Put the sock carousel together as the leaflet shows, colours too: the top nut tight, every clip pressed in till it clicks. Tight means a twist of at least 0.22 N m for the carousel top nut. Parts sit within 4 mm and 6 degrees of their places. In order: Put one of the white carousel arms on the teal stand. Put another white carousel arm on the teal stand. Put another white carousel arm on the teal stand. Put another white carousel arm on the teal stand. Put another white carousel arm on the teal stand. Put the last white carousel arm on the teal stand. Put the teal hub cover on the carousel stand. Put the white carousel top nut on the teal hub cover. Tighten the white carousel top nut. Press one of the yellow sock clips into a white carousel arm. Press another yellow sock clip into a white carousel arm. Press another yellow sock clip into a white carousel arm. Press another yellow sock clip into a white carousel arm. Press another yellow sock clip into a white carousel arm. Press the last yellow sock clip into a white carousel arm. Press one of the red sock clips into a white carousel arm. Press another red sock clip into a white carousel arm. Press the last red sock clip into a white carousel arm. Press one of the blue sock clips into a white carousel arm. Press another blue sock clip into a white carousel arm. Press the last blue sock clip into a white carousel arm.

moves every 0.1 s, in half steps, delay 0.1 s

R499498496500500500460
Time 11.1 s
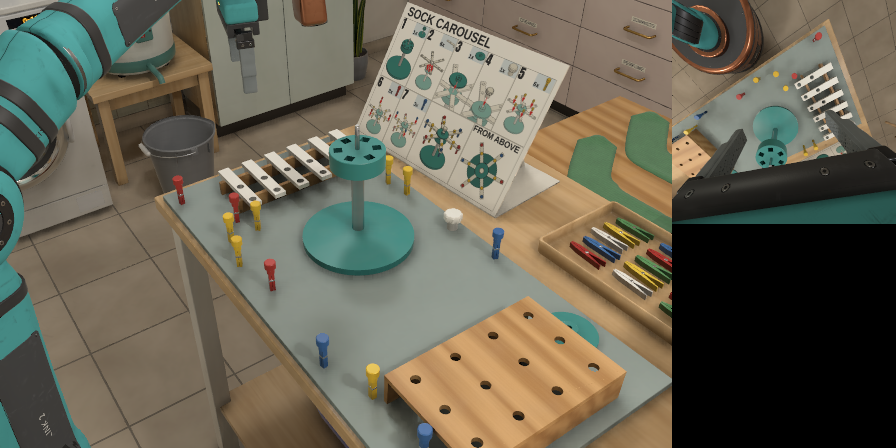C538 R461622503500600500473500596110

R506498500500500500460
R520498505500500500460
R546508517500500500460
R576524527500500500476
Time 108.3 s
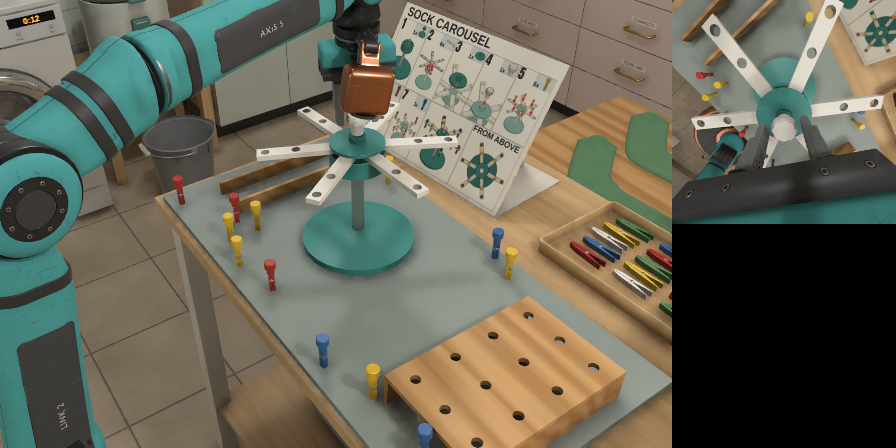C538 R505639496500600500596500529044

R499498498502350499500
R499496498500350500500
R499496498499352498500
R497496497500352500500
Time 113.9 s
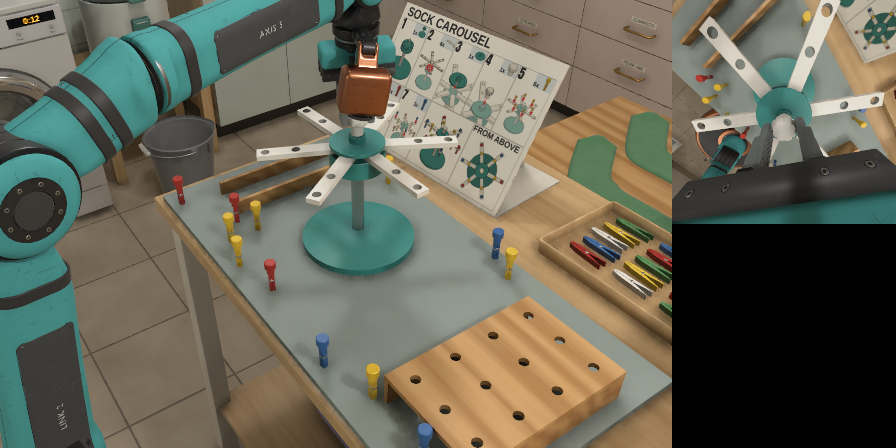C538 R505640496500600500600500496032

R498498499500606500500
hold
R498498499500526500500
hold
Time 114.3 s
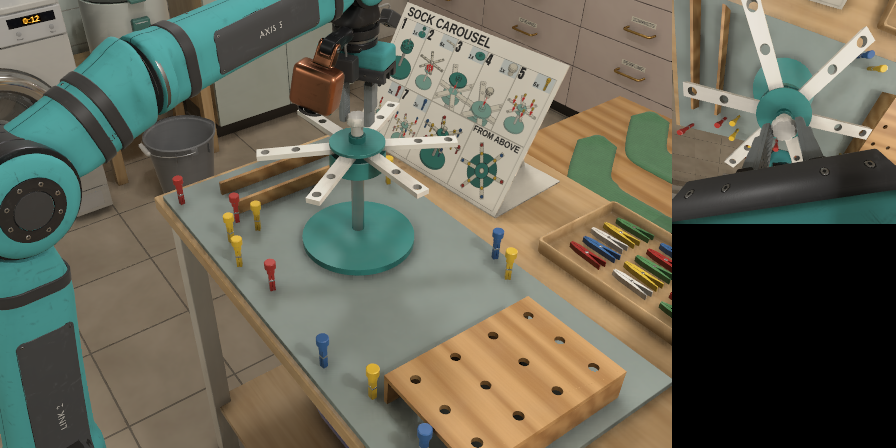C538 R505640496500600500589500454032

hold
hold
R498498499500502500512
hold
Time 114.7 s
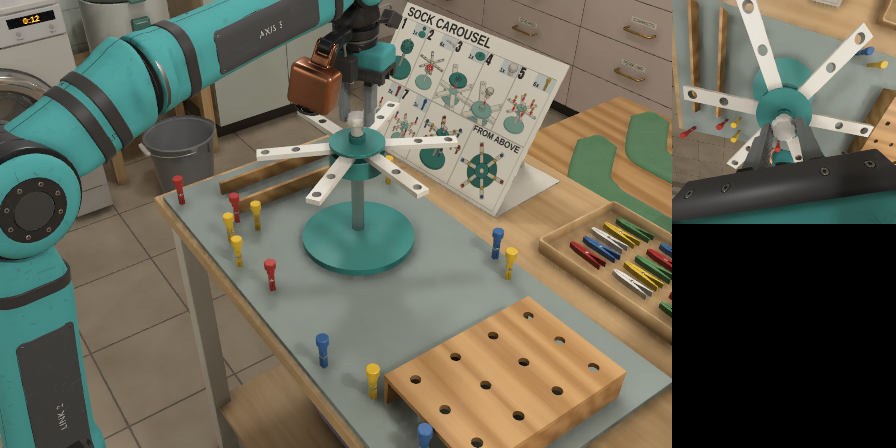C538 R505640496500600500588500452032

hold
hold
R499496496500492500500
R499496496500454500500
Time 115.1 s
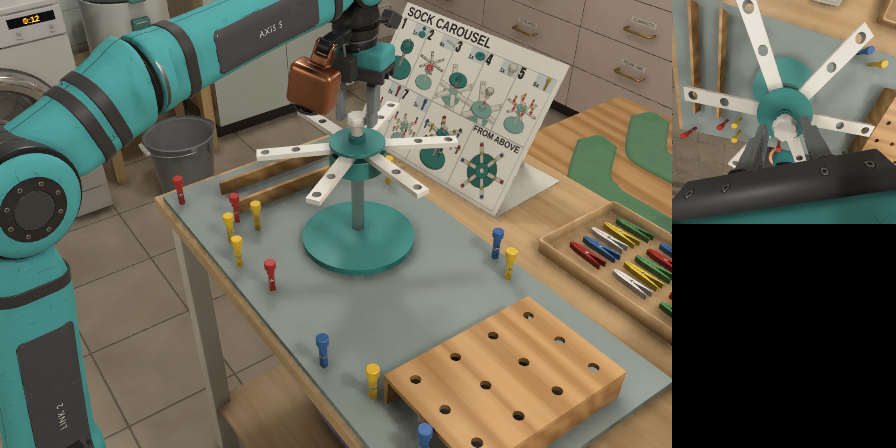C538 R505640496500600500587500451044

R499498496500410500500
R499498496500376500500
R499498498500360500500
R498496499500354500500
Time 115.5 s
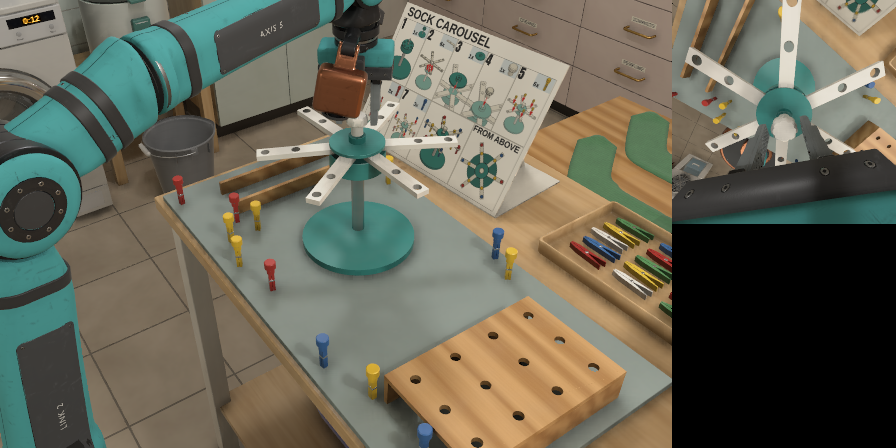C538 R505640496500600500600500496044

R498496499500352500500
R497498497500352500500
R499498496502352499500
R499498496502352499500
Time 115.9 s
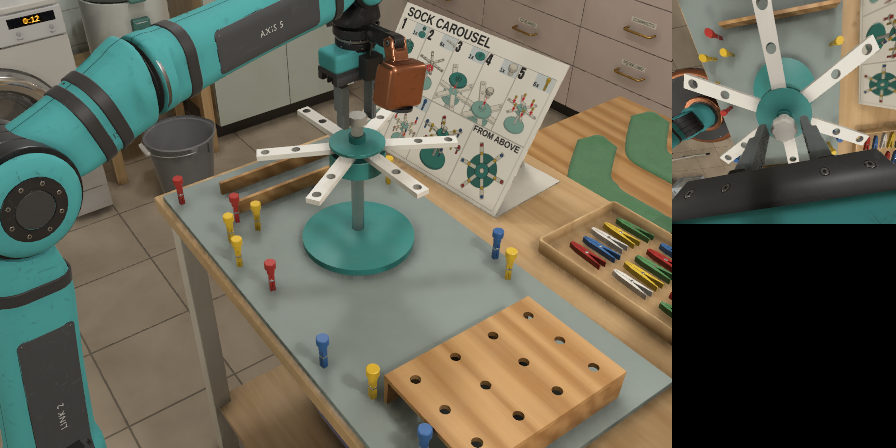C538 R505640496500600499572501569044

R499496496502352499500
R498496499500352500500
R498496499500352500500
R499498498500352500500
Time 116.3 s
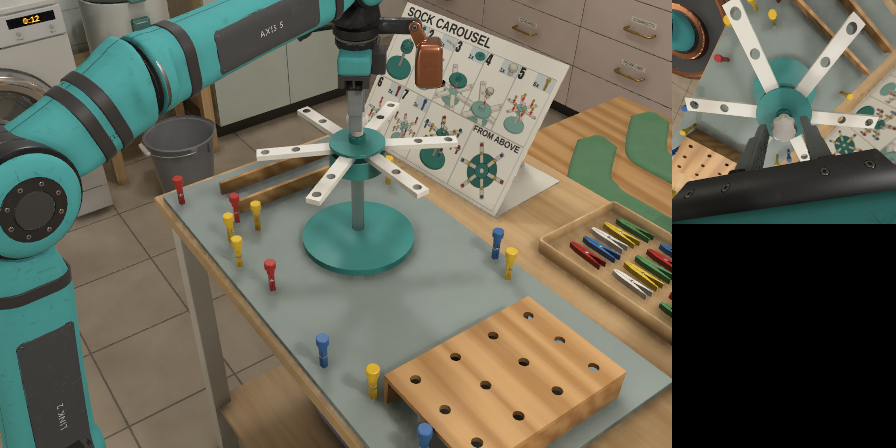C538 R505640496500600499489500599044

R499498496502352499500
R499498496502352499500
R499496496502350499500
R499496498500350500500
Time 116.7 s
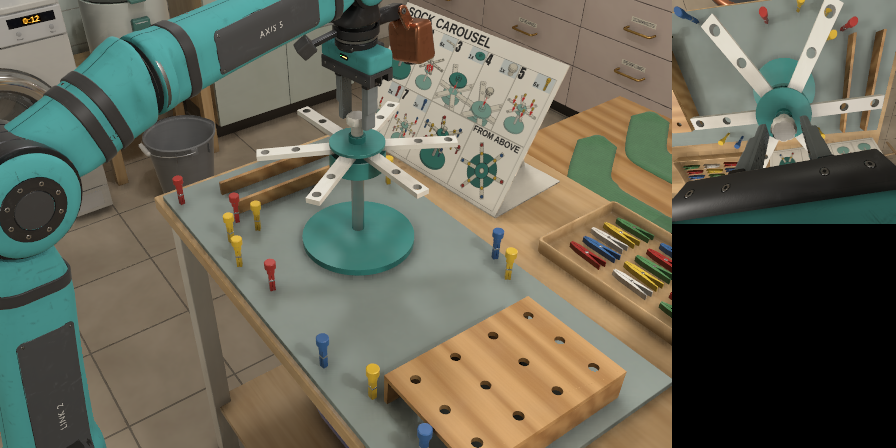C538 R505640496500600500427500569044

R499498498500352500500
R498498499500352500500
R497498497500352500500
R497496497500352500500
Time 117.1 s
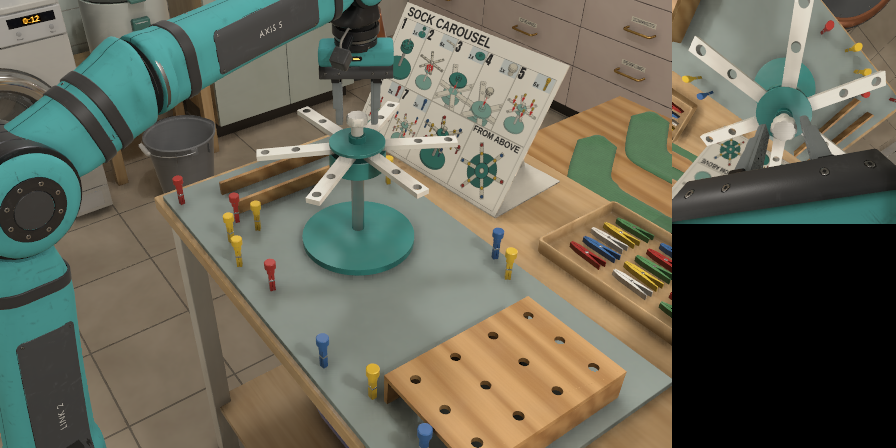C538 R505640496501600500401501484044

R499496496501352502500
R499498498501352502500
R499498498500352500500
R499498498500352500500
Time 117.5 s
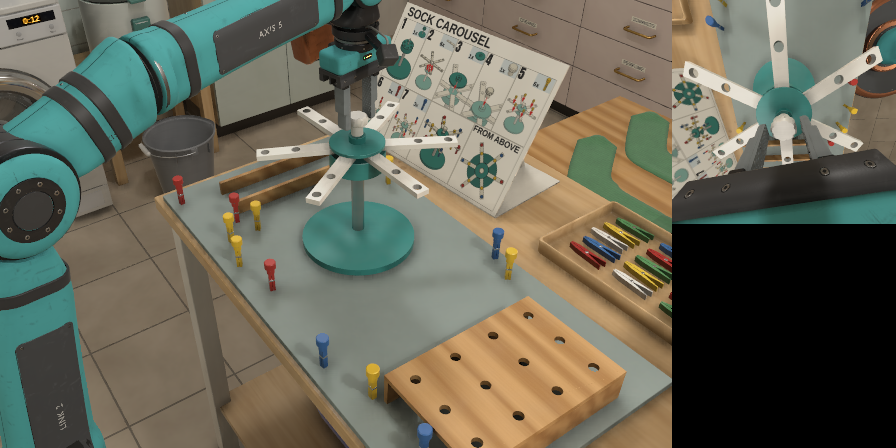C538 R505640496500600500436500423044

R497496497500352500500
R499496496498350501500
R499498498498350501500
R499498498500372500500
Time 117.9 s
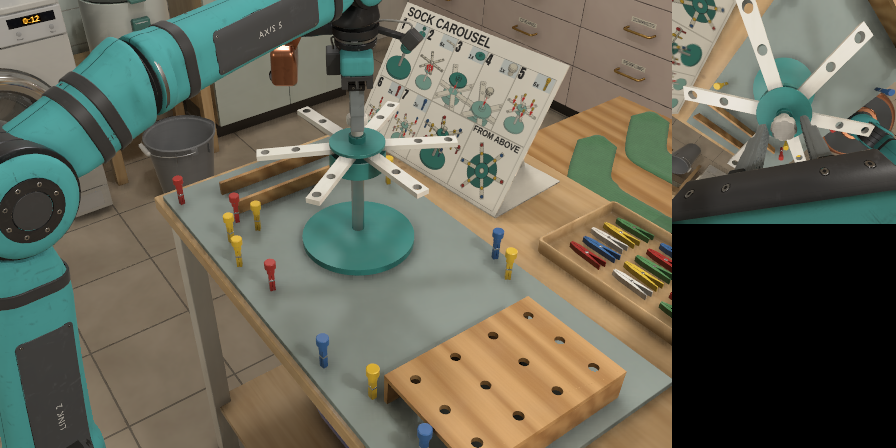C538 R505640496500600500512500401044

R498498499500414500500
R497496497500456500460
R497496497500484500460
R499498498500496500460
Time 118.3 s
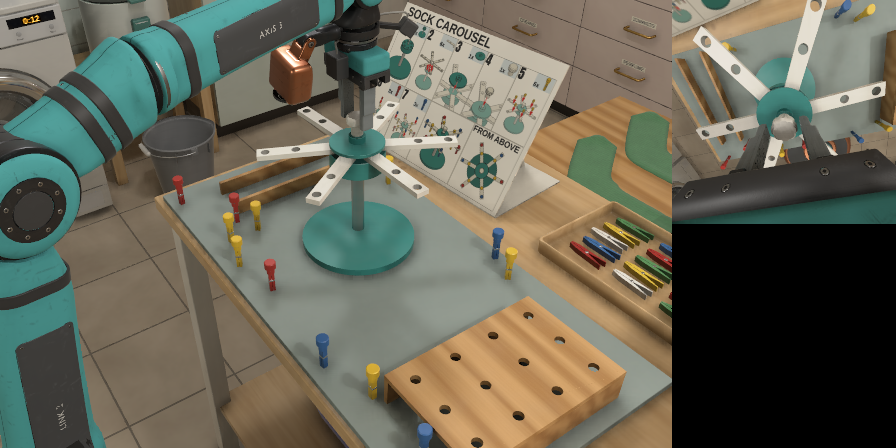C538 R505640496500600500556500417034

R499498498500500500490
R499498498500522500490
R499498498500564500490
R499498498500606500500
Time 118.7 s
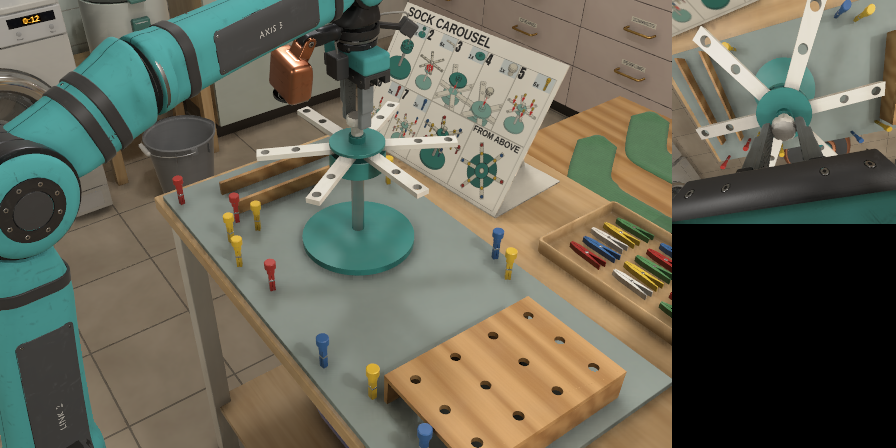C538 R505640496500600500552500415032

R499498498500632500500
R499498498500644500500
R499498498500648500500
R499498498500650500500
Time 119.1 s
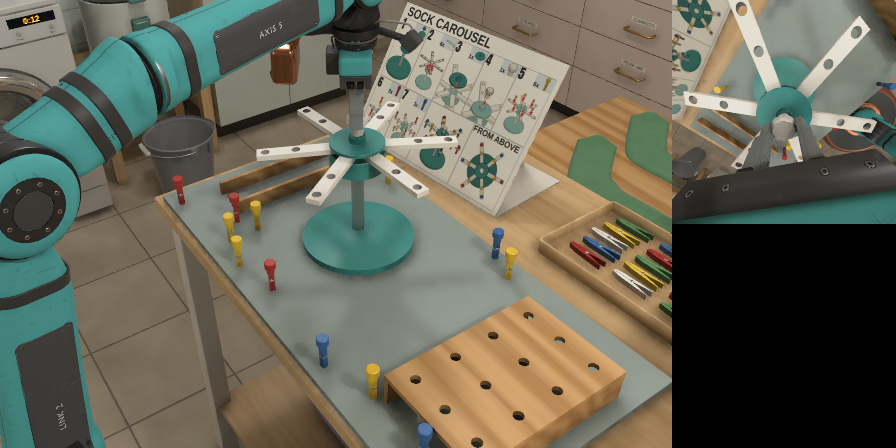C538 R505640496500600500486500401032

R499498498500650500500
R499498498500648500500
R499498496500648500500
R497498497500648500500
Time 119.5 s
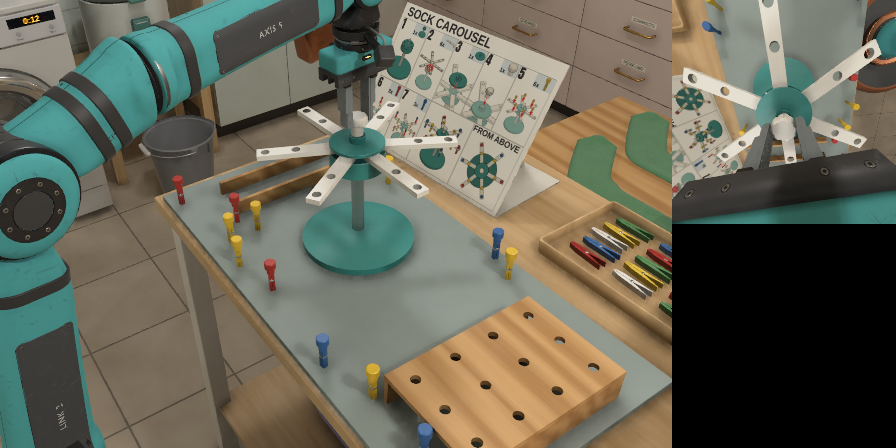C538 R505640496500600500413500451032

R497498497500648500500
R497498497500648500500
R497498497500648500500
R497498497500648500500
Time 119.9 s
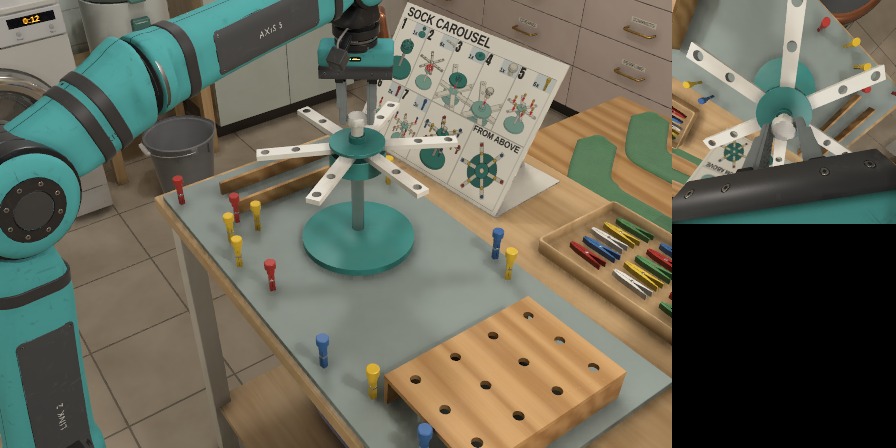C538 R505640496500600500402500520032

R497498497500650500500
R497498497500650500500
R497498497500650500500
R497498497500648500500
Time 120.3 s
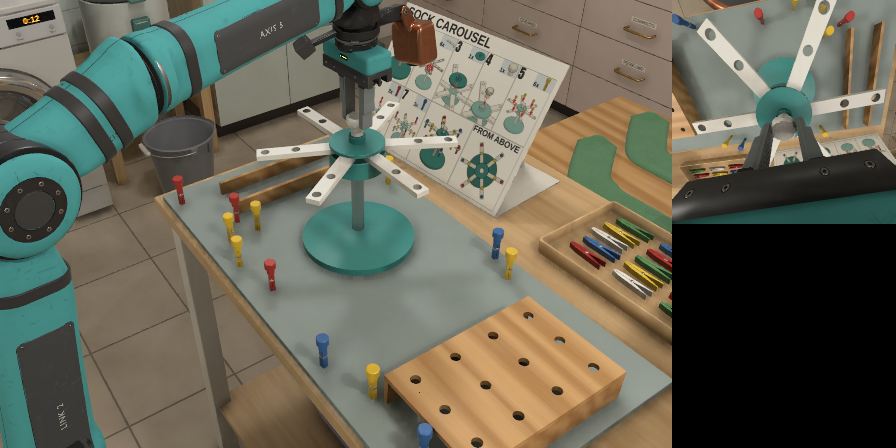C538 R505640496500600500447500585032

R497498497500648500500
R497498497500648500500
R498498499500648500500
R498498499500648500500
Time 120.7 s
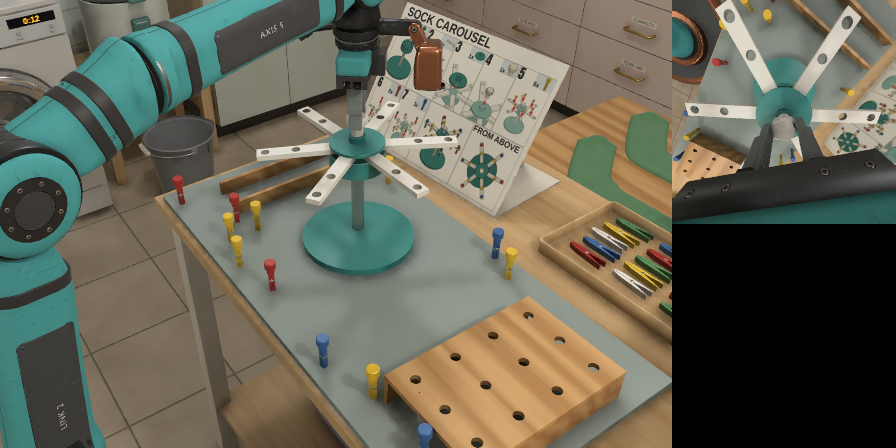C538 R505640496500600500525500597032

R498498499500648500500
R498498499500648500500
R498498499500648500500
R498498499500650500500
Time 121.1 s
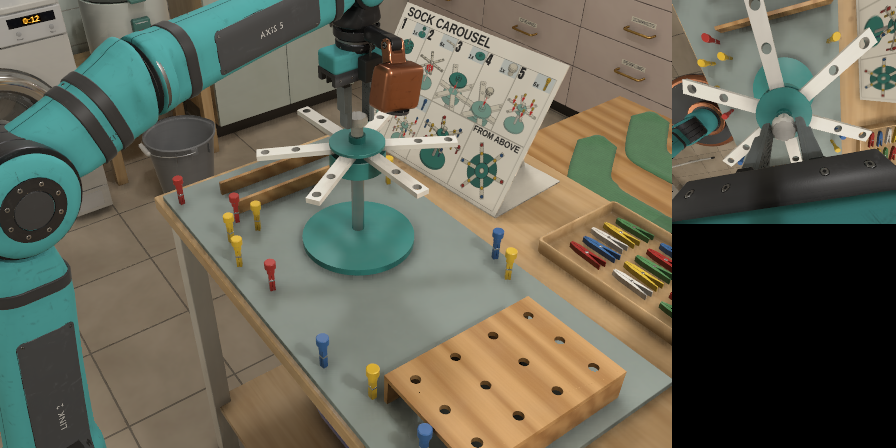C538 R505640496500600500592500539032

R498498499500650500500
R498498499499646498500
R498498499499612498500
R498498499500568500500
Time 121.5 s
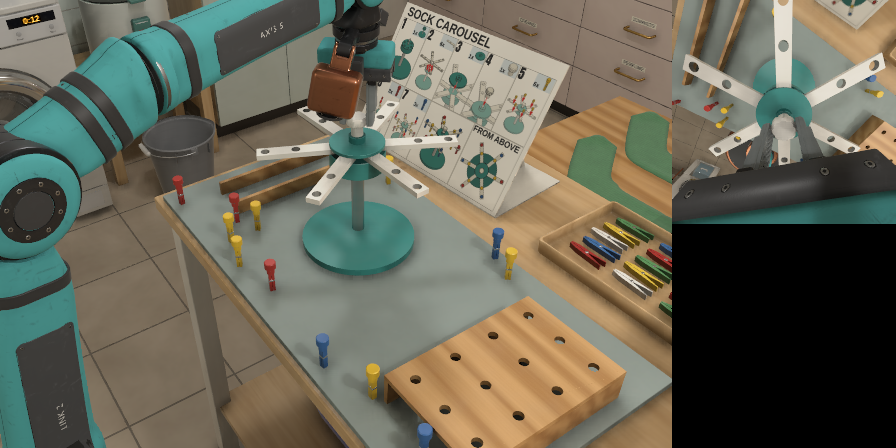C538 R505640496500600500595500470032

hold
hold
hold
hold
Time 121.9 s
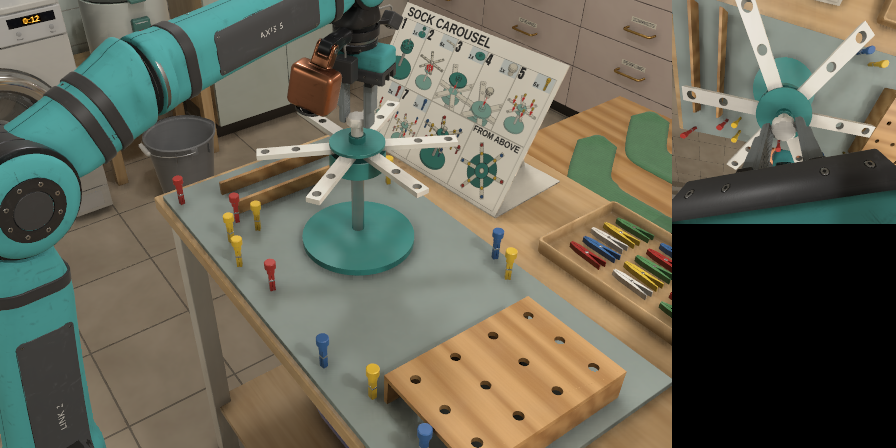C538 R505640496500600500587500451032

R498498499499500498512
hold
hold
hold
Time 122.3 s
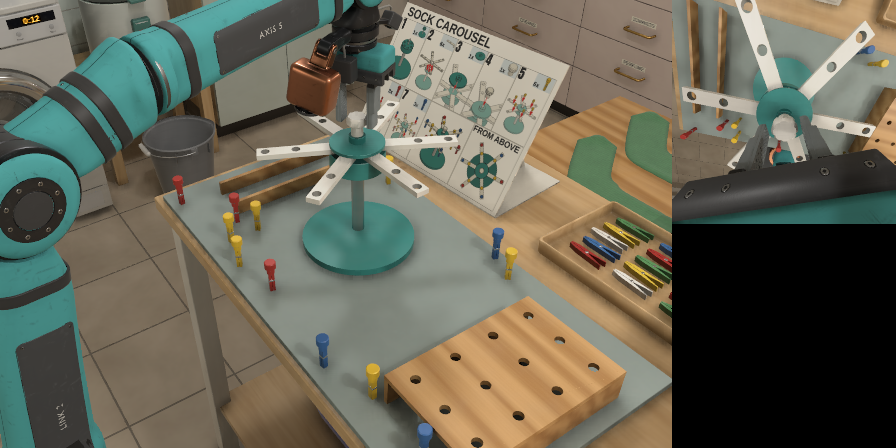C538 R505640496500600500587500451044

R499496496500496500500
R499496496500462500500
R499496498500418500500
R499498498500380500500
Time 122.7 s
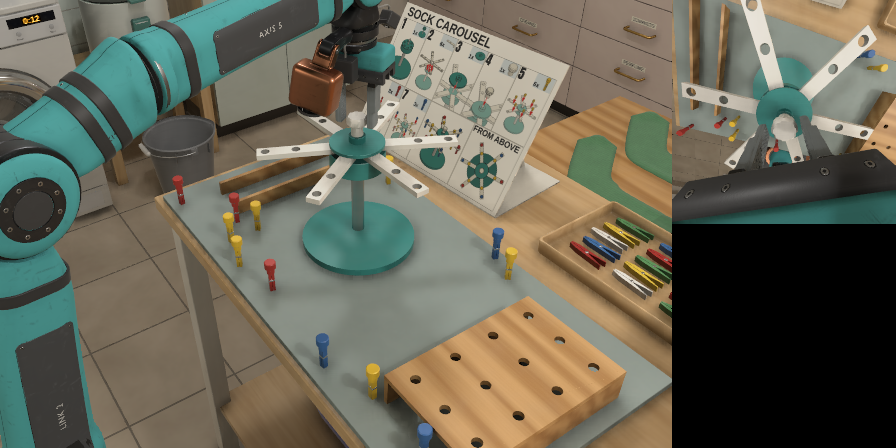C538 R505640496500600500591500459044

R499498498500362500500
R499498496500354500500
R497498497500352500500
R497496497500350500500
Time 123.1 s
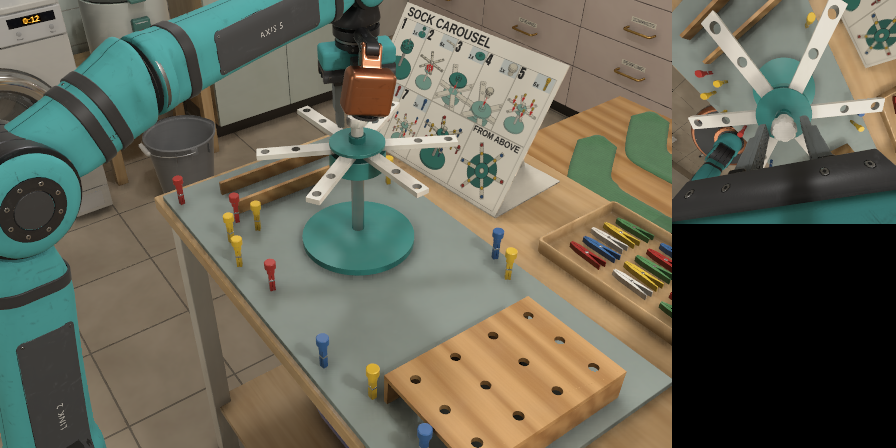C538 R505640496500600500595500531044

R498496499500352500500
R499496498500352500500
R499498498500352500500
R499498496502350499500
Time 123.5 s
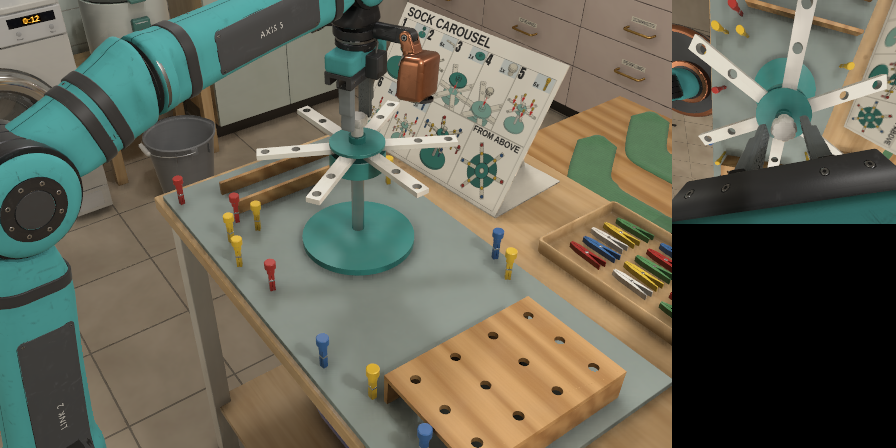C538 R505640496500600500542501591044

R497498497502350499500
R497496497502350499500
R497496497500352500500
R499498498500352500500
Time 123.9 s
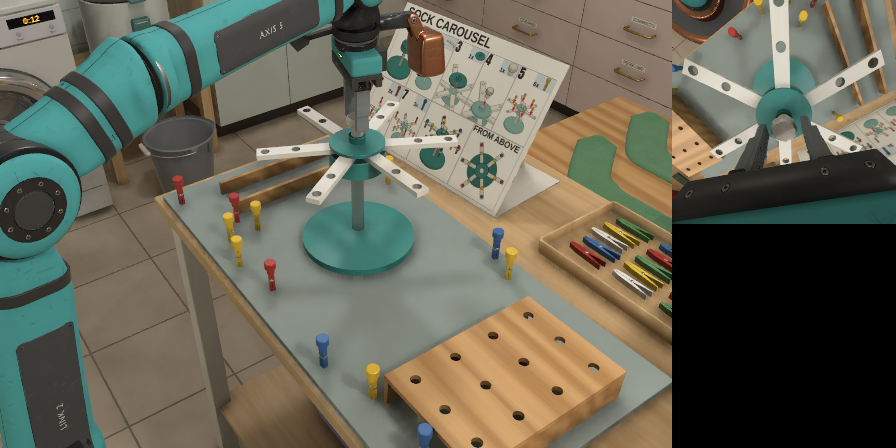C538 R505640496500600500463500593044

R499498498500372500500
R499498498502414499500
R499496496502456499460
R499496496502484499460
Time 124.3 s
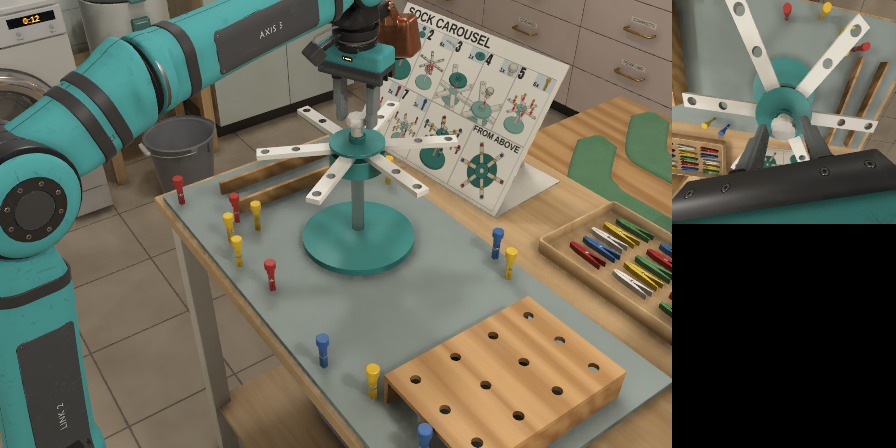C538 R505640496500600500414500552044

R499496496500496500466
hold
R497496497500522500500
R497498497500564500500
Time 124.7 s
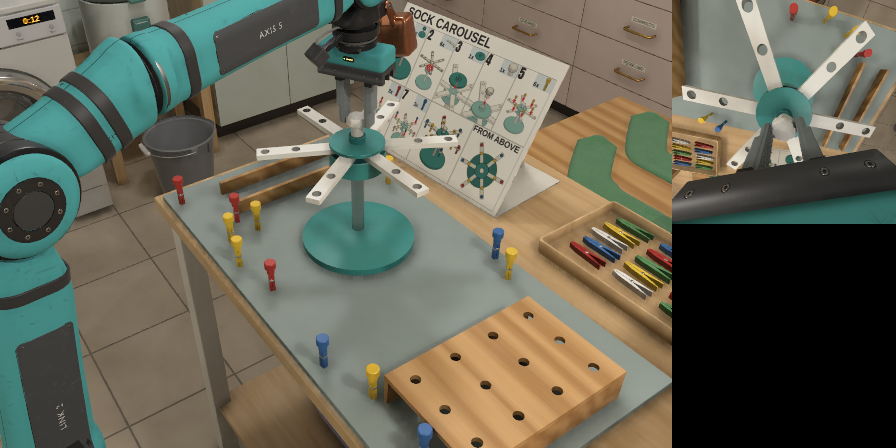C538 R505640496500600500413500550032

R497498497500608500500
R497498497500636500500
R498498499500648500500
R498498499500652500500
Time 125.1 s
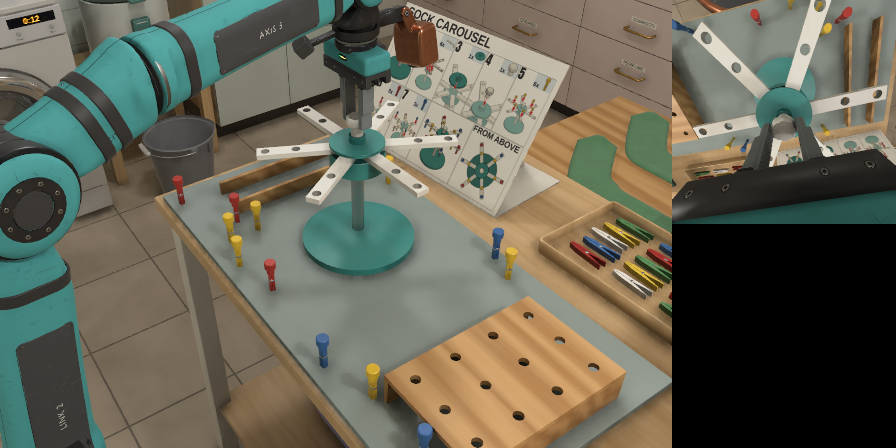C538 R505640496500600500460500592032

R498498499500652500500
R498498499502652499500
R498498499502652499500
R498498499502654499500
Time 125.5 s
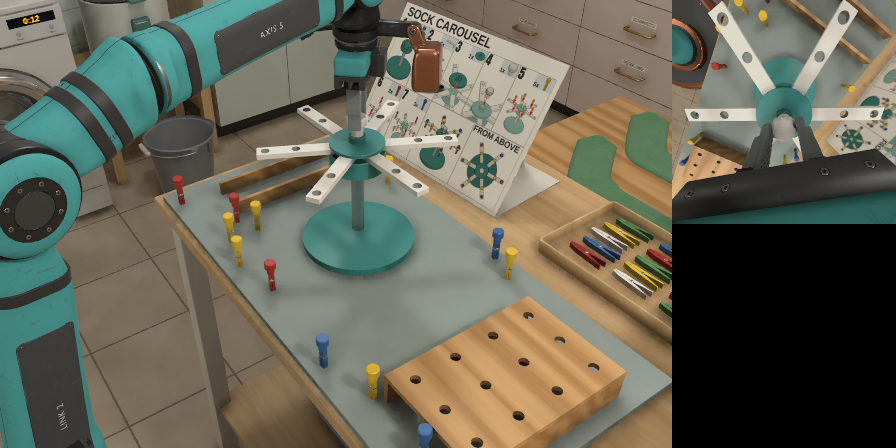C538 R505640496500600500531500595032

R498498499502654499500
R498498499502654499500
R498498499500652500500
R498498499500652500500
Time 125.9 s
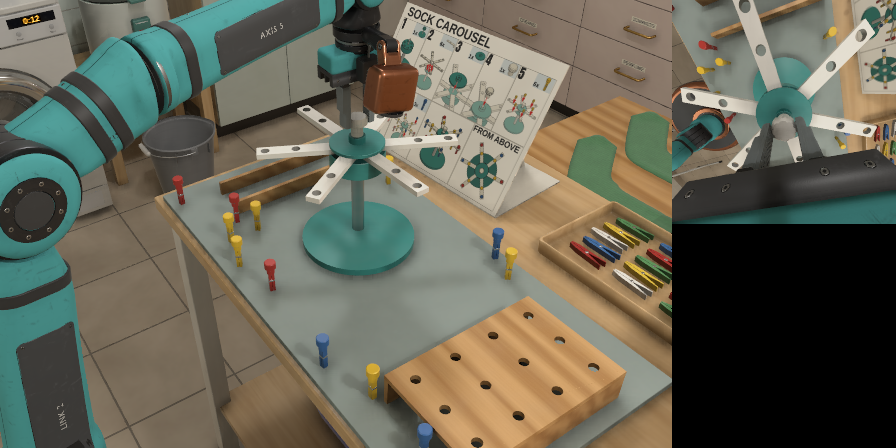C538 R505640496500600500595500531032

R498498499500632500500
R498498499499590498500
R498498499499550498500
hold
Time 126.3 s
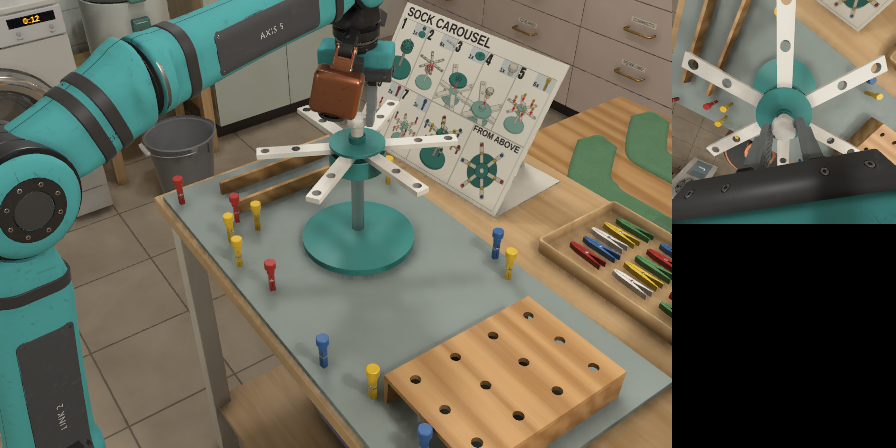C538 R505640496500600500598500479032

hold
hold
R498498499500504500500
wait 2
R498498499500504500514
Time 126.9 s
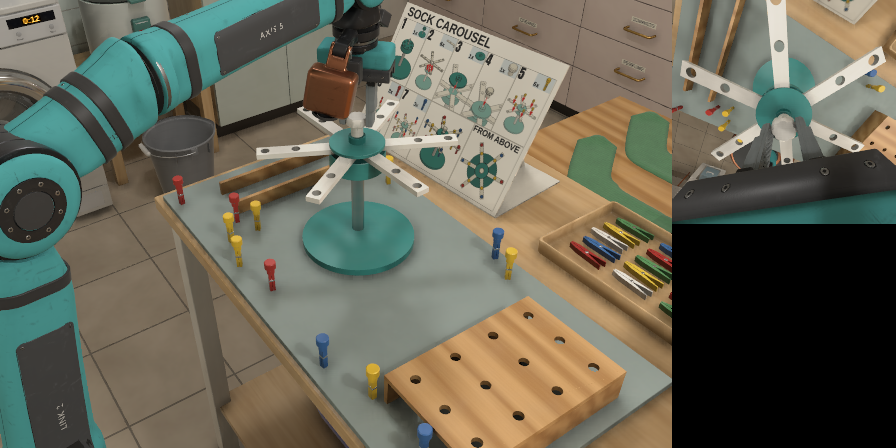C538 R505640496500600500596500474032

hold
hold
hold
R499490496
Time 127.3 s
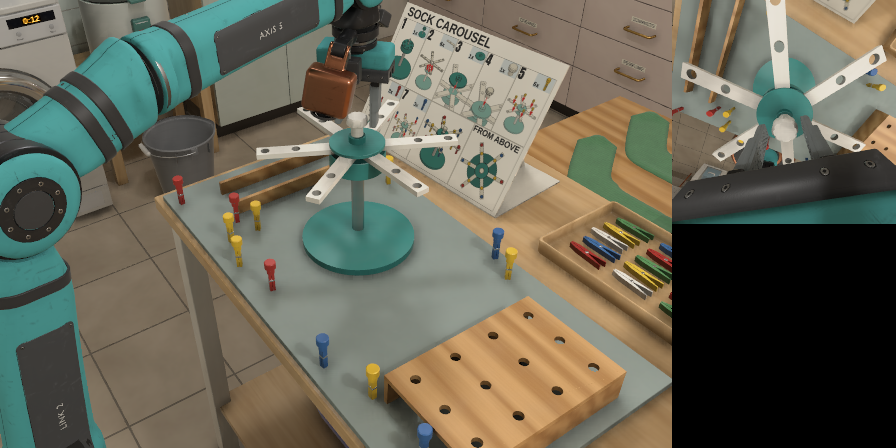C538 R505640496500600500596500472046

R499476496
R499464504498496501500
R500458516492492502500
R503466541482482503489
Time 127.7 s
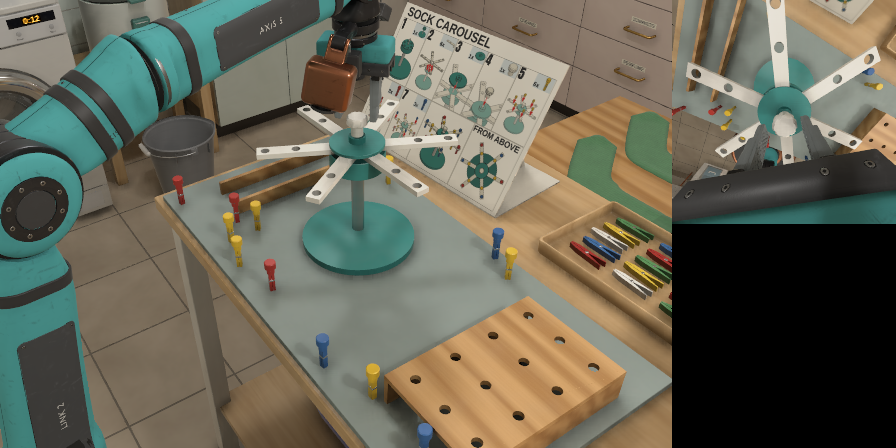C538 R505637497500600499596500473046

R504486569471470506500
R503508595460460507500
R501530612453452504500
R496544617451444501500
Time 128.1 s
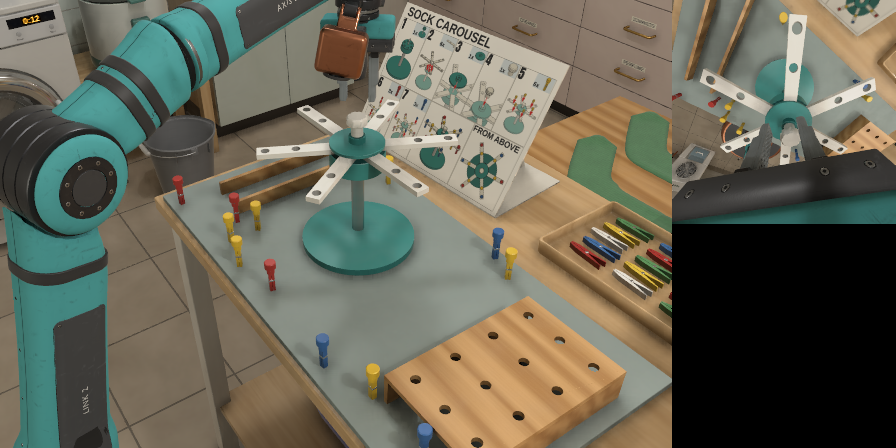C538 R506635508498599484599500488035

R492556616452438498500
R491566612453434494500
R493572605452436490500
R499576598450442484500
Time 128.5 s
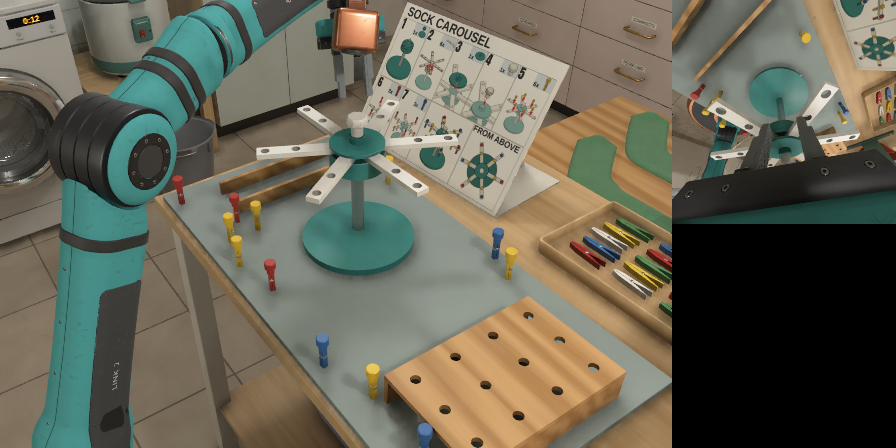C538 R505644526509591459598500522035

R508580591449448481500
R520586582448456475500
R532596572449464472500
R543606559453470473500
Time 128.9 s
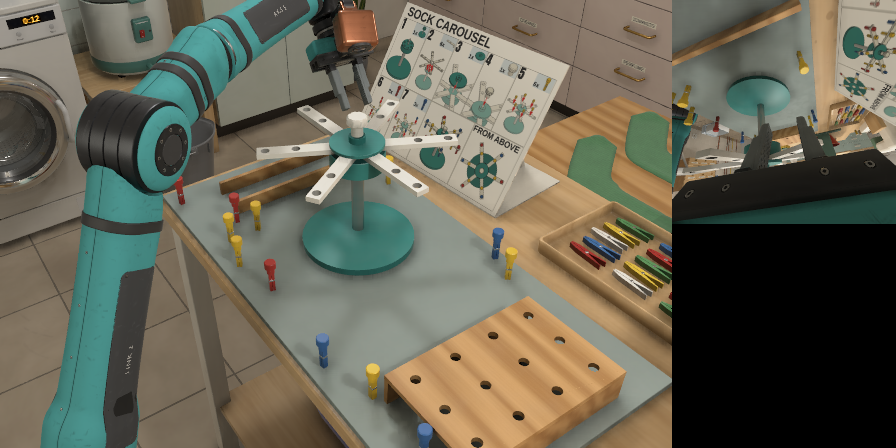C538 R507658541532575442588500548035

R550616538467474478500
R550608516479480485500
R542584495490486492500
R529552486
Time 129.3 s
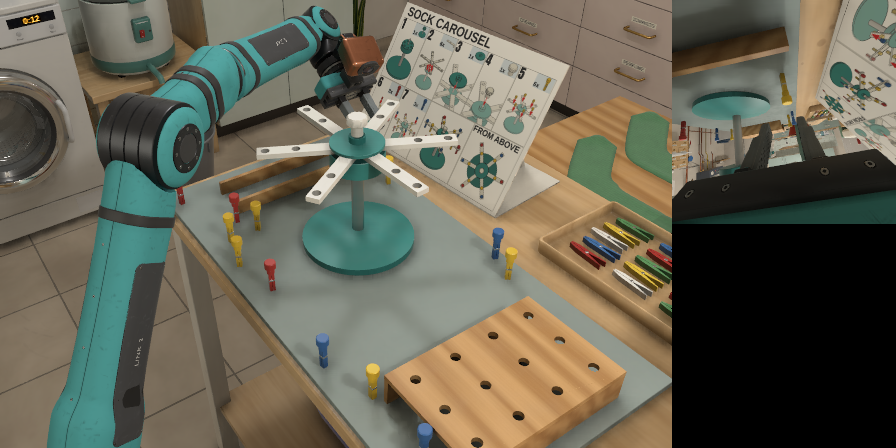C538 R515675547548558435580500559035

R515526488499496498500
hold
hold
hold
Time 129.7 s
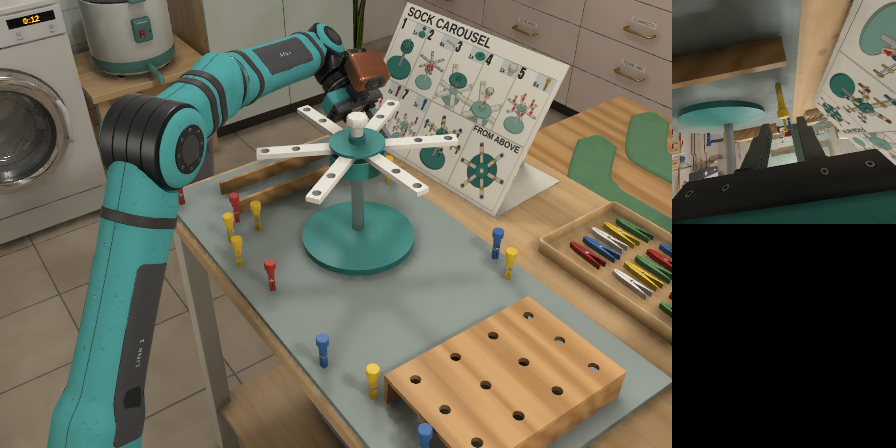C538 R517680546550557435579500561035

hold
R507506486
R516516475
R524524467
R524524467
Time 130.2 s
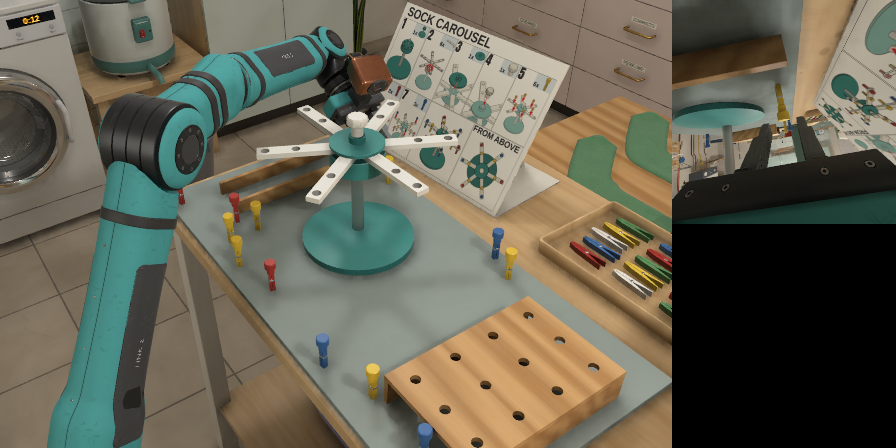C538 R519682543550557435579500561035

R516516475
hold
hold
hold
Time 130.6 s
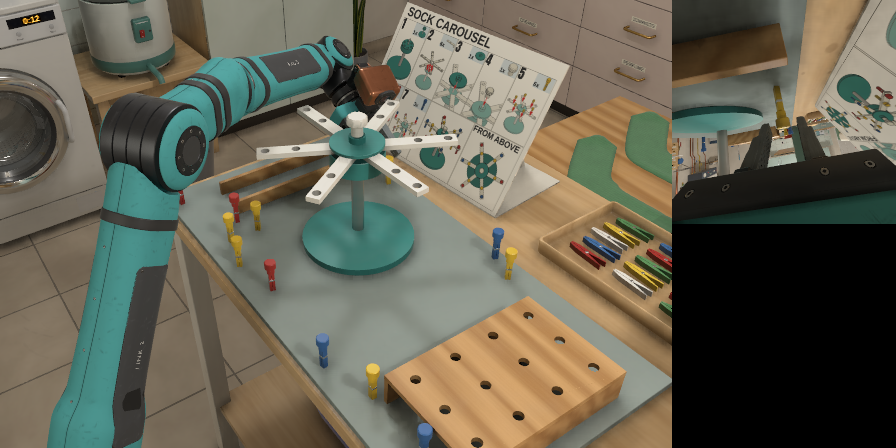C538 R522685540550557435579500561035

R499498496500500500465
hold
hold
R499498498
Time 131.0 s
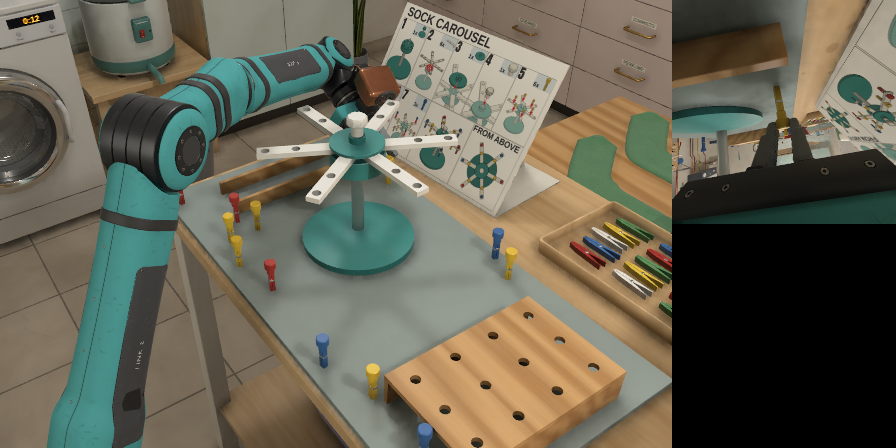C538 R522685540550557435579500561017

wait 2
R499482498
R498460499
R487420499502498501500
R478384502502496501500
R467352501502494501500
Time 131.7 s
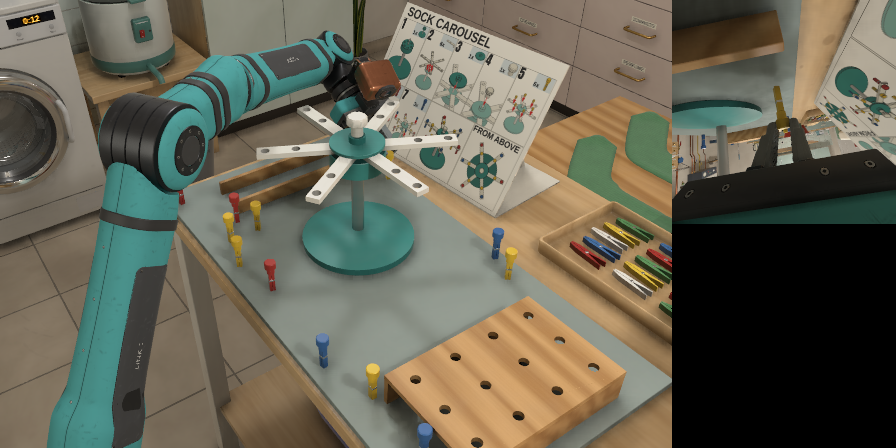C538 R522681540550557435579500562017

R460334496505492503500
R456326481505490503500
R459328461505490503500
R473338431502490501500
